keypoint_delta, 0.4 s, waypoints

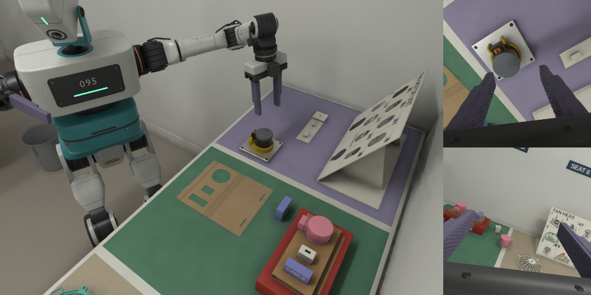R -400 365 444, 87 7 -48, -46 -19 -87, 128. L 155 564 817, 14 99 -8, 84 -7 54, 69. Base. Camera 1531, 0 68 74, 100 -1 0

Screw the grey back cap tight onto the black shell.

R499500500 L509489590513497530538488442 B500500500
